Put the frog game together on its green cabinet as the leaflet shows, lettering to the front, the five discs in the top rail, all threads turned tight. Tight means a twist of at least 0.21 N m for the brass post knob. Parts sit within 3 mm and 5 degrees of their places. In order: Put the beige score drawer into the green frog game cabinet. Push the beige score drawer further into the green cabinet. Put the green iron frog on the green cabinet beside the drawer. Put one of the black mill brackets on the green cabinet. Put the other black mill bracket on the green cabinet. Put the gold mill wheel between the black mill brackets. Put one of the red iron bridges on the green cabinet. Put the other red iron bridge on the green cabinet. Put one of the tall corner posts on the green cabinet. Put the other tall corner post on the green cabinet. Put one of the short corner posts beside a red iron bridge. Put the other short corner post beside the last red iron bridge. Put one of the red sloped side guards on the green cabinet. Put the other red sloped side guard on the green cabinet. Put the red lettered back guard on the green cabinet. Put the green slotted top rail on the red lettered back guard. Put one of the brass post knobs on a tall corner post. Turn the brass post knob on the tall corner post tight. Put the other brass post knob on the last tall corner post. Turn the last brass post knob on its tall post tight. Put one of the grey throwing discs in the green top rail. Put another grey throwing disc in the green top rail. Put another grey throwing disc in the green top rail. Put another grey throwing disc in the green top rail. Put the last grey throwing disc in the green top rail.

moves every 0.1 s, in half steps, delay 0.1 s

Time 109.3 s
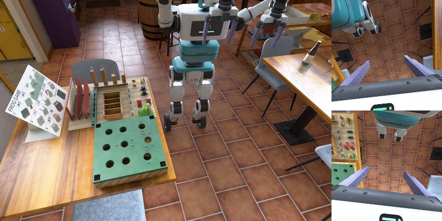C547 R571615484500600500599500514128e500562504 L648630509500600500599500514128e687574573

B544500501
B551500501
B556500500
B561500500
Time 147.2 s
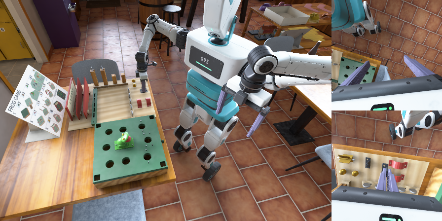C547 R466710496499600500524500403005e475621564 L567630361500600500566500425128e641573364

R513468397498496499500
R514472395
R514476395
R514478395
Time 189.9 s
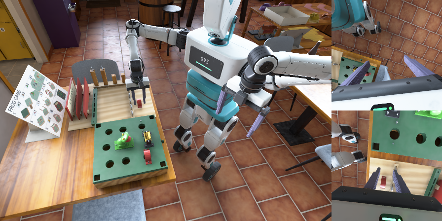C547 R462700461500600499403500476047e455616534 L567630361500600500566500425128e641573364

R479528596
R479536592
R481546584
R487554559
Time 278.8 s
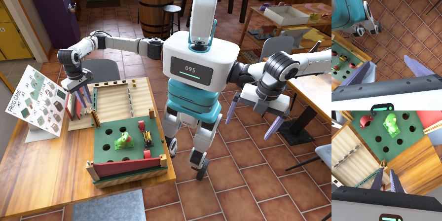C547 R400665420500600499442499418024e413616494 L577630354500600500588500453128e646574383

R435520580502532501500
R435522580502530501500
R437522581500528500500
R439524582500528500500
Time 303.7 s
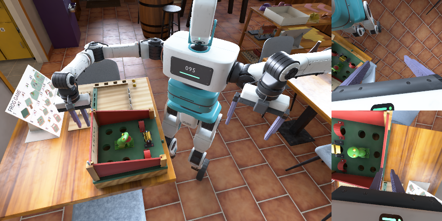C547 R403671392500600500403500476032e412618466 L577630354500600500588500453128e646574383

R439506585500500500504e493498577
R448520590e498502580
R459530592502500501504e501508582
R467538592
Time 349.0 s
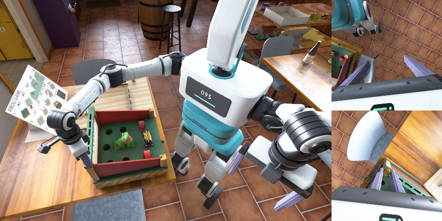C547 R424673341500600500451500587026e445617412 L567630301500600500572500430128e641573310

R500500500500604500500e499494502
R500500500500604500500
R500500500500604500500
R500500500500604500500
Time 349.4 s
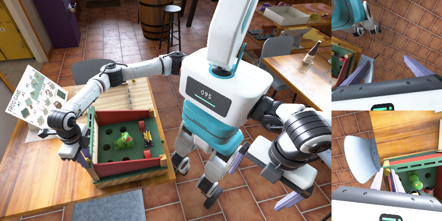C547 R424673341500600500528500596026e445616412 L567630301500600500572500430128e641573310

R500500500500604500500
R500500500500604500500
R501500498500604500500
R501500498500596500510
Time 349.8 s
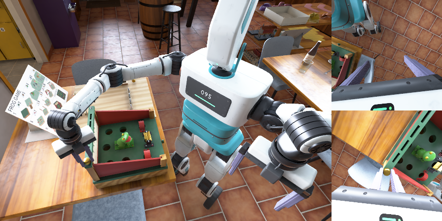C547 R424673341500600500588500547026e445616412 L567630301500600500572500430128e641573310

R498500499500564500500
R500500500500528500500
R500500500499508502500
hold
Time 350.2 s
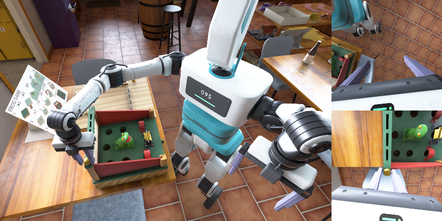C547 R424673341500600500600500508036e445617412 L567630301500600500572500430128e641573310

R500500500500500500500
hold
R500500500
hold
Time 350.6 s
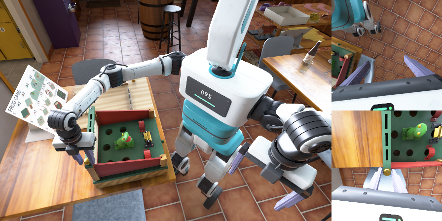C547 R424673341500600500600500508036e445617412 L567630301500600500572500430128e641573310

hold
R500500500500454500500
R500500500500410500500
R500500500500396500500
R500500500500396500500
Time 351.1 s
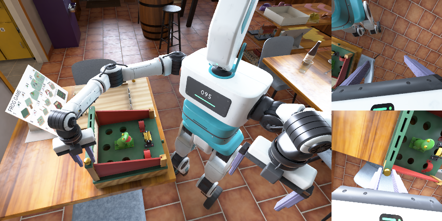C547 R424673341500600500581500558036e445616412 L567630301500600500572500430128e641573310

R500500500500394500500
R500500500500394500500
R500500500500396500500
R500500500498396499500
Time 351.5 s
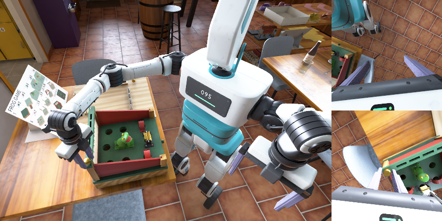C547 R424673341500600500514500599036e445616412 L567630301500600500572500430128e641573310

R498500499498394499500
R498500499500394500500
R500500500500394500500
R500500500500394500500
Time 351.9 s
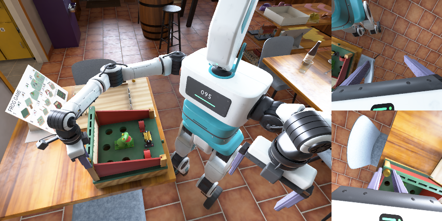C547 R424673341500600500437500578036e445616412 L567630301500600500572500430128e641573310

R500500500500396500500
R500500500500396500500
R500500500500394500500
R500500500500394500500
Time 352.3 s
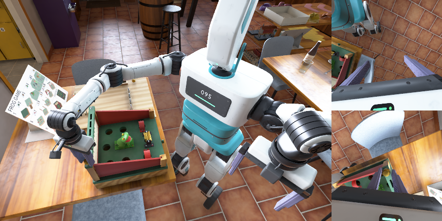C547 R424673341500600500400500509036e445616412 L567630301500600500572500430128e641573310

R500500500500394500500
R500500500498394499500
R500500500498396499500
R500500500500396500500
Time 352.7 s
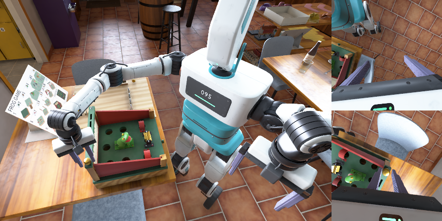C547 R424673341500600500425500434036e445616413 L567630301500600500572500430128e641573310

R500500500500394500500
R500500500500394500500
R500500500500396500500
R500500500500396500500
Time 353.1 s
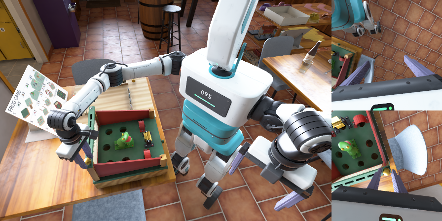C547 R424673341500600500496500400036e445615412 L567630301500600500572500430128e641573310

R500500500500394500500
R500500500500394500500
R500500500500394500500
R500500500500404500463
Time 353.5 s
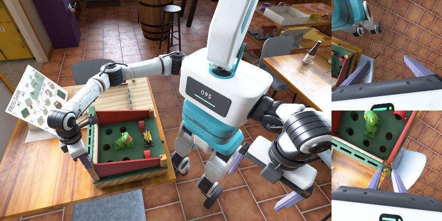C547 R424673341500600500570500429036e445615412 L567630301500600500572500430128e641573310

R500500500500444500500
R500502500500494500500
R500502500500548500500
R502500501500586500500
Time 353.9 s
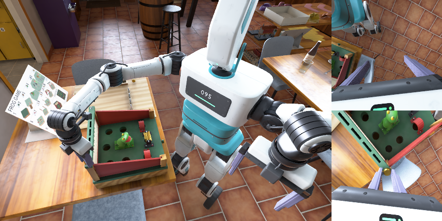C547 R424674341500600500576500435027e445615412 L567630301500600500572500430128e641573310

R500500500500602500500
R500500500500604500500
R501500498500604500500
R501500498500604500500
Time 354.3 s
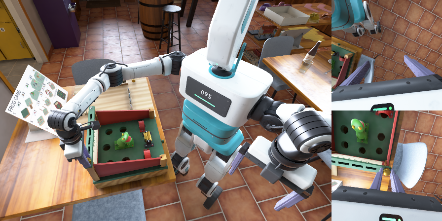C547 R424674341500600500507500400027e445616412 L567630301500600500572500430128e641573310

R501500498500604500500
R500500500498604499500
R500500500497604501500
R501500498499604502500
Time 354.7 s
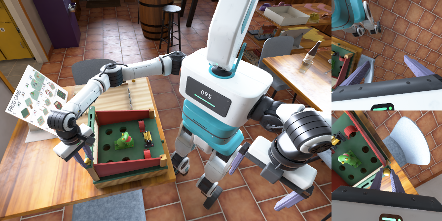C547 R424674341500600500433500425027e445616412 L567630301500600500572500430128e641573310

R499500497500604500500
R498500499500604500500
R498500499499604502500
R498500499499604502500
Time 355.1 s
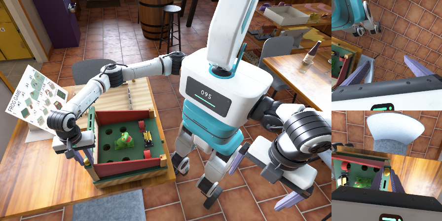C547 R424674341501600501400501496027e446616412 L567630301500600500572500430128e641573310

R498500499499604502500
R498500499499604502500
R498500499499604502500
R500500500499604502500
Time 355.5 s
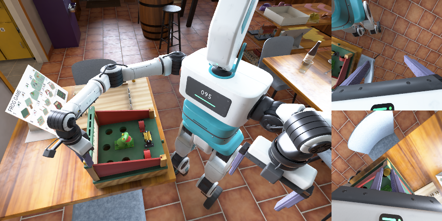C547 R424674341501600500427500569027e445617412 L567630301500600500572500430128e641573310

R500500500500604500500
R500500500500604500500
R500500500500604500500
R500500500500604500500
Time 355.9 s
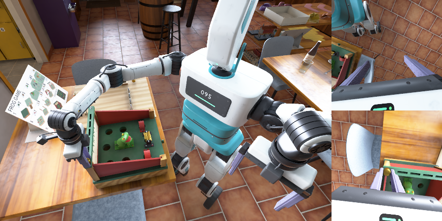C547 R424674341500600500499500600027e445617412 L567630301500600500572500430128e641573310

R500498500500604500500e500496500
R500498500500604500500
R498498499500604500500
R498498499500604500500
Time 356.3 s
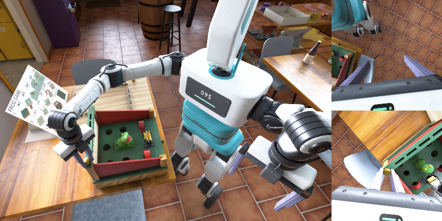C547 R424674341500600500571500571027e445617412 L567630301500600500572500430128e641574310

R501498498500604500500
R501498498499596502510
R500498500499564502500
R500498500500528500500
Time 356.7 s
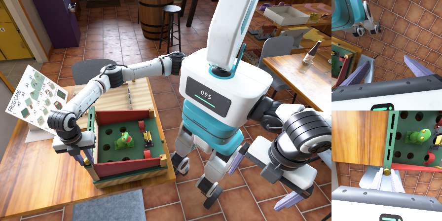C547 R424674341500600500599500512027e445617412 L567630301500600500572500430128e641574311

R500498500500508500500
R500500500
hold
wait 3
R500500500500456500500
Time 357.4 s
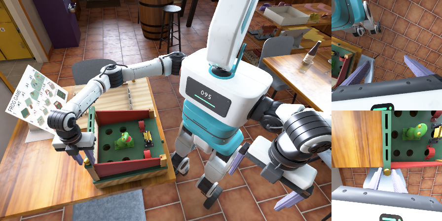C547 R424674341500600500600500508037e445617412 L567630301500600500572500430128e641574310

R500500500500412500500
R500500500500398500500
R500500500500396500500
R500500500498396499500
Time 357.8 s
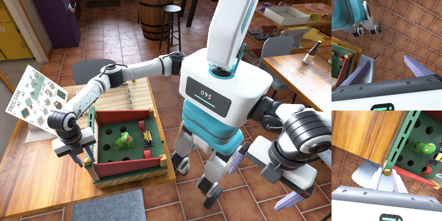C547 R424674341500600500576500565037e445617412 L567630301500600500572500430128e641574310

R500500500498396499500
R500500500500396500500
R501500498500398500500
R501500498500398500500
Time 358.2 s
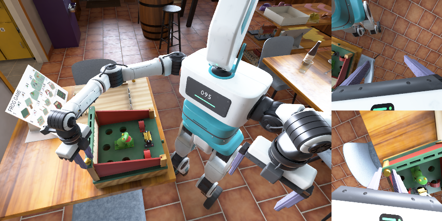C547 R424674341500600500506500600037e445616412 L567630301500600500572500430128e641574310

R500500500500396500500
R500500500500396500500
R500500500498396499500
R500500500498396499500
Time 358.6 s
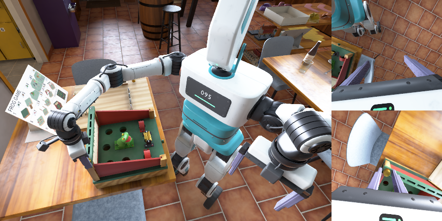C547 R424674341500600500433500574037e445616412 L567630301500600500572500430128e641574310

R499500502500396500500
R500500500500396500500
R500500500500398500500
R500500500500398500500
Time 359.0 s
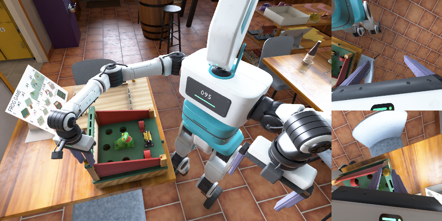C547 R424674341500600500400500503037e445616412 L567630301500600500572500430128e641574310

R500500500500396500500
R500500500498396499500
R500500500498396499500
R500500500500396500500
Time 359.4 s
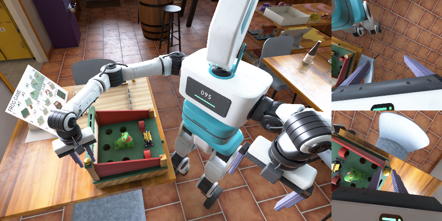C547 R424674341500600500428500431037e445616413 L567630301500600500572500430128e641574310

R500502500500398500500
R500500500500398500500
R500500500500404500463
R500500500500444500500
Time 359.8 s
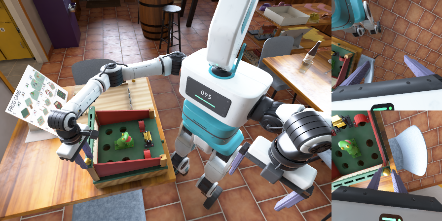C547 R424674341500600500498500400037e445616412 L567630301500600500572500430128e641574310

R500502500500494500500
R500502500500546500500
R500500500500584500500
R500500500500600500500
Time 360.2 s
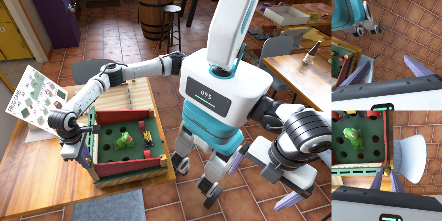C547 R424674341500600500489500401027e445616413 L567630301500600500572500430128e641574310

R500500500500602500500
R500500500500602500500
R500500500500602500500
R500500500500600500500
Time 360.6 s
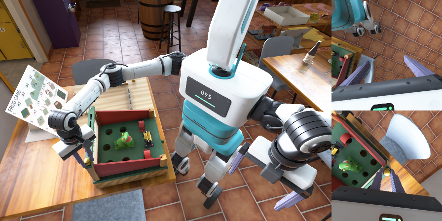C547 R424674341500600500422500438027e445616412 L567630301500600500572500430128e641574310

R499500497500600500500
R499500497500602500500
R501500498500602500500
R500500500499600502500
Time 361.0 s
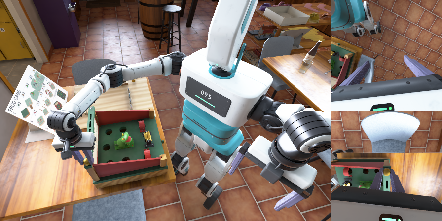C547 R424674341500600501401500510027e446616412 L567630301500600500572500430128e641574310

R500500500499600502500
R498500499500602500500
R498500499500602500500
R501500498499602502500
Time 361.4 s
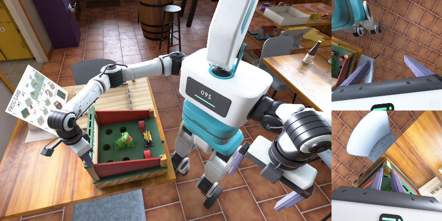C547 R424674341501600501436500577027e445617412 L567630301500600500572500430128e641574310

R501500498499598502500e498494503
R500500500500582500500
R498500499500568500500
R498500499500562500500
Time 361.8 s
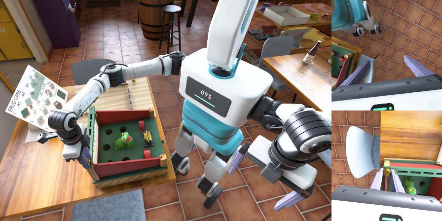C547 R424674341500600500498500600027e445616412 L567630301500600500572500430128e641573310

R500500500500562500500
R500500500500572500500
R500500500500578500500
R498500499500566500500
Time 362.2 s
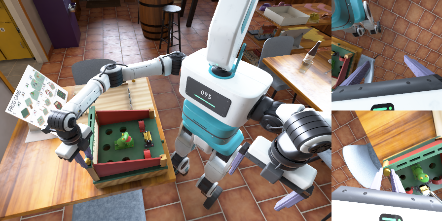C547 R424674341500600500546500589028e445616412 L567630301500600500572500430128e641573310

R500500500500550500500
R500500500499534502500
R500500500500522500500
R500500500500512500500
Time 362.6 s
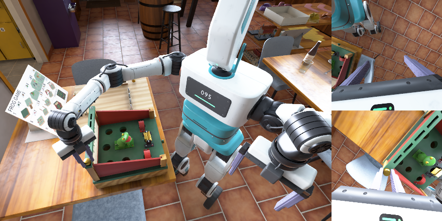C547 R424674341500600500572500569027e445616412 L567630301500600500572500430128e641573310

hold
hold
R498500499500502500516
hold
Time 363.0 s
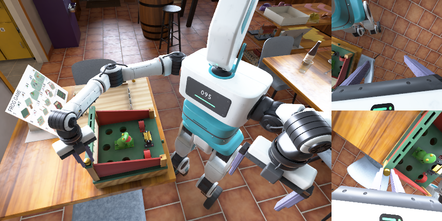C547 R424674341500600500574500567026e445616412 L567630301500600500572500430128e641573310

hold
hold
hold
hold
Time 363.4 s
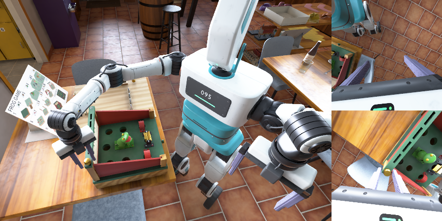C547 R424674341500600500574500567042e445616412 L567630301500600500572500430128e641573310

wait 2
R500486500
R501472503
R503456515500496500500
R503448532500490500500
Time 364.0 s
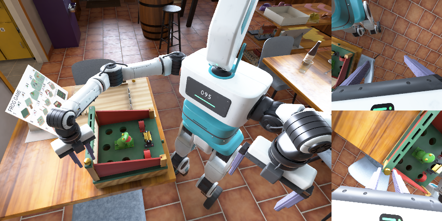C547 R424670342500600500574500567042e445614413 L567630301500600500572500430128e641573310

R503458562500480500500
R506478589501470498500
R505492602501466498500
R506502605501464498500
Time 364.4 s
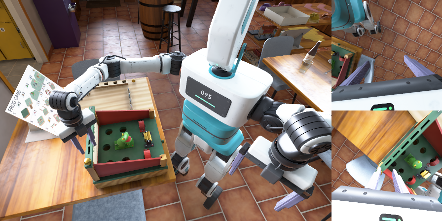C547 R425662357500600500561500579042e440613431 L567630301500600500572500430128e641574310

R508510606501464498500
R508514606501464498500
R508516606501464498500
R507518603501464498500
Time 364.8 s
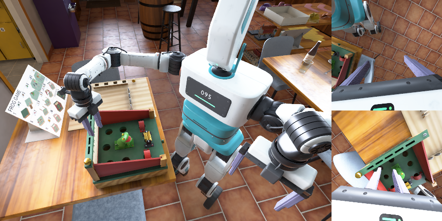C547 R427664380500600499537501593042e439616455 L567630301500600500572500430128e641574310

R507520603503464499500
R507522603503466499500
R508520602501466498500
R508522602501464498503
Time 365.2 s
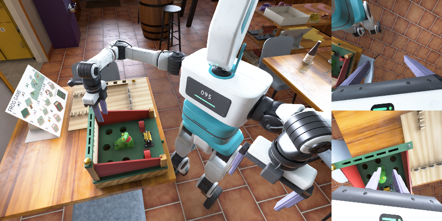C547 R428668403499600500511500599042e446618478 L567630301500600500572500430128e641574310

R508524602501464498500
R506524601501466498500
R506524601502466501500
R508524602502464501500
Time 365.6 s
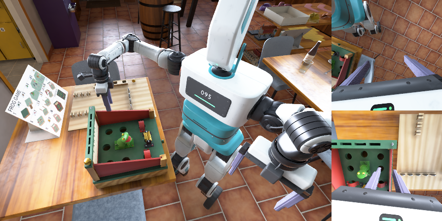C547 R430674426500600500484500599045e459618497 L567630301500600500572500430128e641574310

R508524602501464498500
R506526601501464498500e576498560
R505526600500464500500e577500551
R506526601500466500500e580498546
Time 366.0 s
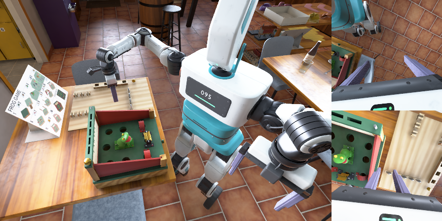C547 R432679449500600500457500590045e477617511 L567630301500600500572500430128e641574311

R506526601500466500500e576496537
R507526599502464501500e574498531
R507526599502464501500e569498524
R506526601500466500500e563498518
